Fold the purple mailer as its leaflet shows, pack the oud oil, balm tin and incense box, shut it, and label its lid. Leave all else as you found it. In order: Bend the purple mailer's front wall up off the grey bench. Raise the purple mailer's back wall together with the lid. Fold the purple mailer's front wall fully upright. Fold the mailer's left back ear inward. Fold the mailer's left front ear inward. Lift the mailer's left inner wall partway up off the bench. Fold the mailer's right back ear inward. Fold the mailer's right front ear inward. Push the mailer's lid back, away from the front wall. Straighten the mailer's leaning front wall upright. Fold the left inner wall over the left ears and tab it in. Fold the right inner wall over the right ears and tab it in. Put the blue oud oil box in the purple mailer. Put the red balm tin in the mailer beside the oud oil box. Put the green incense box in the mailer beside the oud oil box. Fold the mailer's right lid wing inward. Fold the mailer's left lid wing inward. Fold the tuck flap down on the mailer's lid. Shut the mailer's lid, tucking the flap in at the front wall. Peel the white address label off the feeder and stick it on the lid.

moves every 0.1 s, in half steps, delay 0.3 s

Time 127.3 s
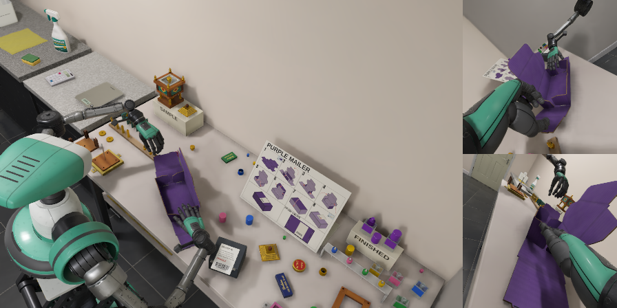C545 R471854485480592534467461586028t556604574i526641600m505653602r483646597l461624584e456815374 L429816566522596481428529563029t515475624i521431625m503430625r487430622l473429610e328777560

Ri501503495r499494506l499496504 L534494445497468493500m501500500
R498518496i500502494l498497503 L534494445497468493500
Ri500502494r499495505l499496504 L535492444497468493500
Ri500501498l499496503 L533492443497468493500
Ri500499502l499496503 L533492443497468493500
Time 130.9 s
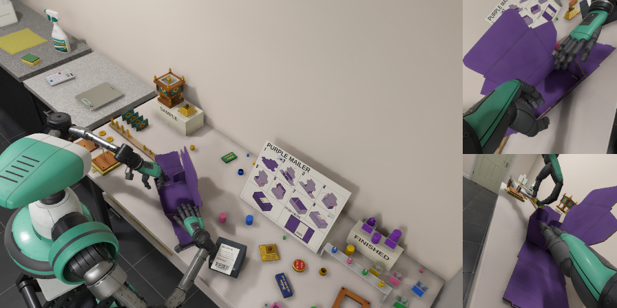C545 R471854484477591534467460586029t556604574i527644597m505653602r482645598l460624584e456815375 L436826523500600500402500482026t515474624i521433625m504433625r487432622l473430610e336779560

hold
Rr499496503
R498524496r499497503 L504508501
R498522496r499497502 L507530504498502499500e498504499
R498520496r499497502 L509552508498504499500t500497500i500503500m500503500r500505500l500504500e499510497
Rr499498501l502488511 L512560508t500496500i500504500m500504500r500506500l500505500
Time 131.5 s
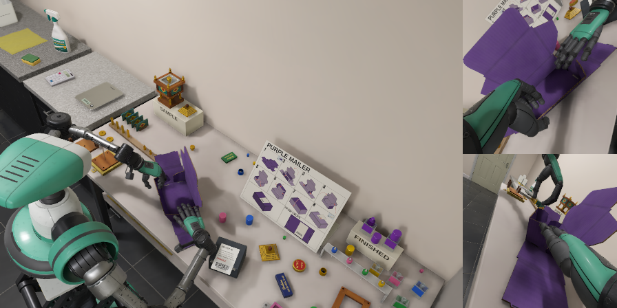C545 R471853485478591534467460585029t556604574i527644597m505653602r483644599l460623585e456815375 L436826524500600500402500482026t515474624i521433625m504433625r487432622l473430610e336779560

R498518496r499499499 L513552506t500496500i500504500m500504500r500506500l500505500
R498518496r499500498l502489510 L509532504t500496500i500504500m500504500r500506500l500506500
R498516496r498501497 L506514502t500497500i500504500m500504500r500506500l500506500
Rr498501496 L504506501t500497500i500504500m500504500r500506500l500506500
Rr498502495 L503504502t500497500i500504500m500505500r500506500l500506500
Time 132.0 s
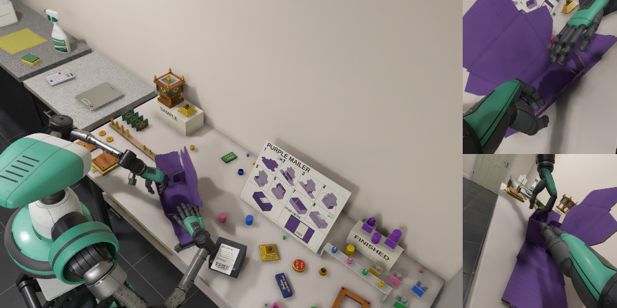C545 R471853484477591534467460586029t556604574i527644597m505653602r483644599l460622585e456815375 L438837525500600500401500483019t515470624i521436625m504437625r487438622l473434610e337783559

Rr499502495 L503504502t500496500i500504500m500505500r500506500l500506500
Rr501500500 L502506501t500496500i500505500m500505500l500505499
Rr501500502 L502506501t500496500i500505500m500505500
L504504501501500503500t500501500i500499500m500505500
Rr501499502 L508502498497496512500t501490497i499504498m501501499l500501500
